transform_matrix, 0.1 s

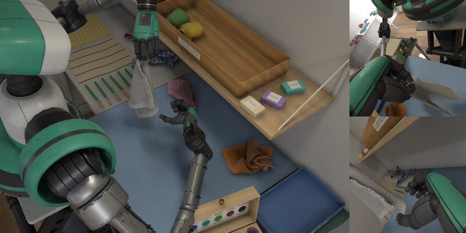R 402 -3 247, -35 89 -30, 93 37 0, 51, tips 15 14 124, 21 80 125, 4 80 125, -13 80 121, -28 82 109. L 379 112 424, 0 1 -100, 62 79 0, 1, tips 19 -42 123, 21 -59 125, 4 -58 124, -12 -54 122, -27 -56 109. Base. Camera -26 -653 1092, 38 55 -75, 83 -56 1
right matrix: -0.112 0.929 -0.352 0.402 0.274 0.369 0.888 -0.003 0.955 0.004 -0.296 0.247; gripper: 0.051; thumb: 0.015 0.014 0.124; index: 0.021 0.080 0.125; middle: 0.004 0.080 0.125; ring: -0.013 0.080 0.121; little: -0.028 0.082 0.109
left matrix: -0.788 0.616 -0.002 0.379 0.616 0.788 0.007 0.112 0.005 0.004 -1.000 0.424; gripper: 0.001; thumb: 0.019 -0.042 0.123; index: 0.021 -0.059 0.125; middle: 0.004 -0.058 0.124; ring: -0.012 -0.054 0.122; little: -0.027 -0.056 0.109
base: 0.000 0.000 0.000

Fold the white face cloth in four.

right matrix: -0.128 0.907 -0.401 0.403 0.267 0.421 0.867 0.004 0.955 0.004 -0.296 0.249; gripper: 0.044; thumb: 0.015 0.019 0.124; index: 0.021 0.077 0.125; middle: 0.004 0.078 0.125; ring: -0.013 0.075 0.121; little: -0.028 0.077 0.109
left gripper: 0.000; thumb: 0.017 -0.053 0.118; index: 0.021 -0.050 0.122; middle: 0.004 -0.055 0.123; little: -0.027 -0.057 0.109
